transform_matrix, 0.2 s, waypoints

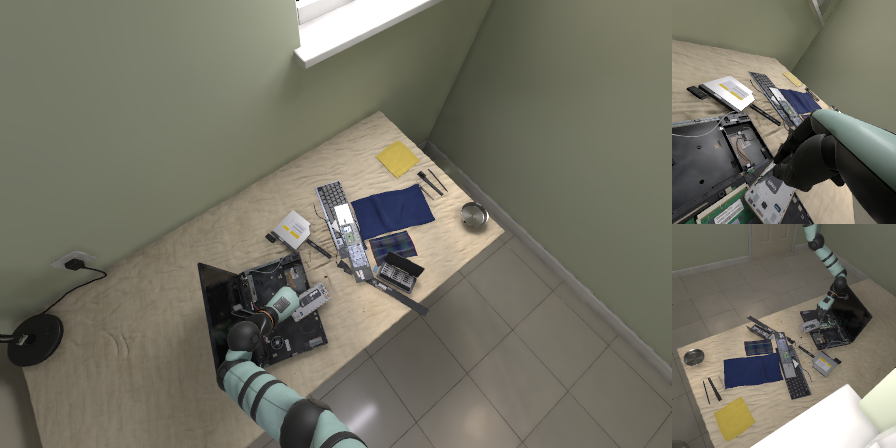R 424 29 878, 5 -9 -99, 25 -96 10, 0, tips 16 39 124, 21 53 125, 5 53 125, -12 43 55, -28 40 51. Base. Camera 246 -34 1778, 31 -22 -93, -59 -81 0
matrix: 0.967 0.249 0.053 0.424 0.253 -0.964 -0.087 0.029 0.029 0.097 -0.995 0.878; gripper: 0.000; thumb: 0.016 0.039 0.124; index: 0.021 0.053 0.125; middle: 0.005 0.053 0.125; ring: -0.012 0.043 0.055; little: -0.028 0.040 0.051
base: 0.000 0.000 0.000

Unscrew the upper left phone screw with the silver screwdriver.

matrix: 0.856 0.512 0.073 0.424 0.517 -0.849 -0.104 0.033 0.009 0.127 -0.992 0.876; thumb: 0.018 0.056 0.117; index: 0.020 0.041 0.120; middle: 0.005 0.046 0.121; ring: -0.012 0.042 0.056
